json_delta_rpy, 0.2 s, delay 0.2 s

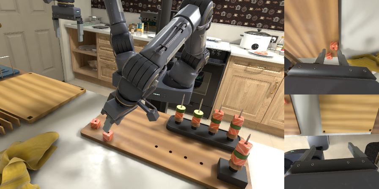R 331 -339 261, 0 0 -100, 0 -100 0, 110. L 582 16 73, -11 -39 -91, 96 -26 -1, 39. Base. Camera 976 228 421, -85 -26 -46, -34 94 9

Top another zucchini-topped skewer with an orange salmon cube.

{"left": {"position": {"x": 1.0, "y": -1.3, "z": -1.4}, "rotation": {"roll": -0.1, "pitch": 0.3, "yaw": 2.0}}}
